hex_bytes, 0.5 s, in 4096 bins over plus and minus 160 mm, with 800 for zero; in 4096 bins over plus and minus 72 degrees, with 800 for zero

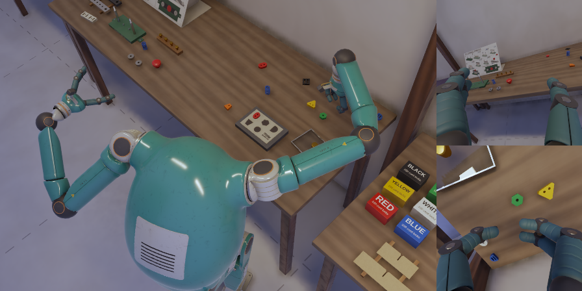R 307 1362 1085, -1 100 -1, -30 1 95, 30, tips 0 -25 130, 12 23 131, -12 23 131. L -577 1224 1144, 63 7 77, 71 36 -61, 126, tips 0 75 145, 12 -74 147, -12 -74 147. Base. Camera 1445, -8 82 56, 100 10 0

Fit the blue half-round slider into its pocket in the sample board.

2515A295A7FE7FE584C1D800800800800800800800800800800800800800800800000800800800800800800800800800800800800
